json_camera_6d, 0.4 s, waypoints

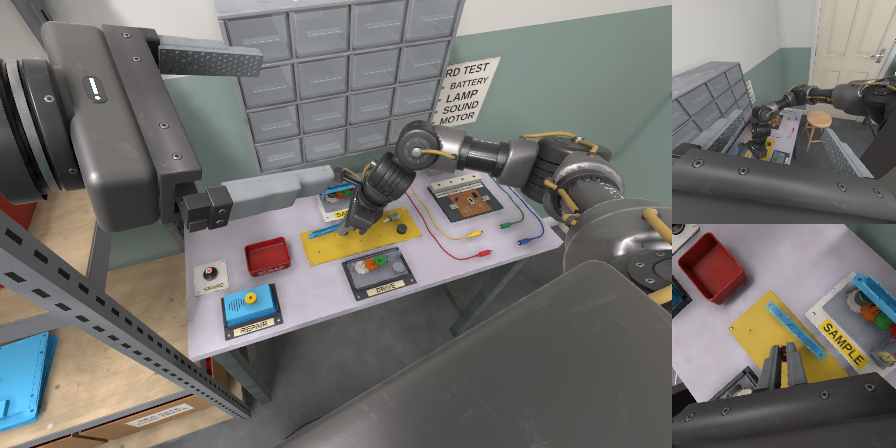R 17 8 776, -43 48 76, 20 -77 60, 9. L -44 -79 235, 79 -24 57, 47 83 -31, 110. Camera 661, 0 -62 -78
{"right": {"position": [0.017, 0.008, 0.776], "rotation": [-0.880, -0.413, -0.236, 0.200, -0.771, 0.604], "gripper": 0.009}, "left": {"position": [-0.044, -0.079, 0.235], "rotation": [0.398, -0.510, -0.763, 0.470, 0.827, -0.308], "gripper": 0.110}}

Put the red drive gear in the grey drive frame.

{"right": {"position": [0.065, 0.018, 0.737], "rotation": [-0.895, -0.324, -0.305, 0.072, -0.782, 0.620], "gripper": 0.000}, "left": {"position": [-0.043, -0.079, 0.235], "rotation": [0.398, -0.510, -0.763, 0.470, 0.827, -0.307], "gripper": 0.110}}
